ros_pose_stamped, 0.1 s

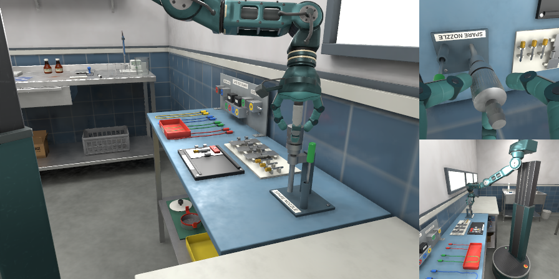R 382 -464 189, 26 11 -96, 87 39 29, 46, tips 0 -32 153, 27 16 153, -27 16 152. Base. Camera -304 -742 406, 74 59 -32, 62 -79 0
pose: {position: {x: 0.3822, y: -0.4638, z: 0.1892}, orientation: {x: 0.539, y: 0.830, z: 0.121, w: 0.080}}
gripper: {position: 0.0462}
thumb: {thumb_x: 0.0000, thumb_y: -0.0317, thumb_z: 0.1526}
index: {index_x: 0.0272, index_y: 0.0157, index_z: 0.1525}
middle: {middle_x: -0.0270, middle_y: 0.0156, middle_z: 0.1522}
base: {forward: 0.0000, left: 0.0000, turn_left: 0.000}

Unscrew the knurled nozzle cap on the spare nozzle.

pose: {position: {x: 0.3831, y: -0.4636, z: 0.1891}, orientation: {x: 0.730, y: 0.668, z: 0.098, w: 0.106}}
gripper: {position: 0.0464}
thumb: {thumb_x: 0.0000, thumb_y: -0.0317, thumb_z: 0.1527}
index: {index_x: 0.0274, index_y: 0.0157, index_z: 0.1524}
middle: {middle_x: -0.0269, middle_y: 0.0154, middle_z: 0.1522}
base: {forward: 0.0002, left: 0.0000, turn_left: 0.000}
